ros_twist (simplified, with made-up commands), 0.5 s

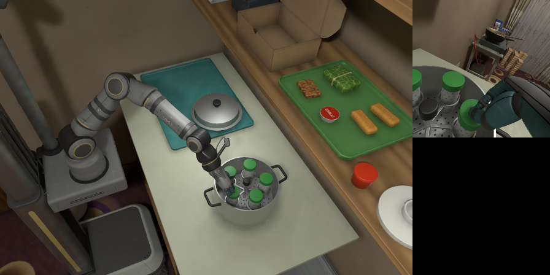R 504 -335 950, 38 -3 -92, -9 -100 0, 0, tips 18 35 102, 15 42 102, 6 36 57. Base. Camera 192 -879 1952, 24 60 -76, 93 -38 -1

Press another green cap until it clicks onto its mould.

twist: {linear: {x: 0.056, y: -0.041, z: 0.095}, angular: {x: 0.00, y: 0.00, z: -0.07}}
gripper: {position: 0.008}
thumb: {thumb_x: -0.002, thumb_y: -0.025, thumb_z: 0.005}
index: {index_x: -0.003, index_y: 0.024, index_z: 0.006}
middle: {middle_x: 0.000, middle_y: 0.001, middle_z: 0.009}
cmd_vel: {linear: {x: 0.000, y: 0.000}, angular: {z: 0.000}}
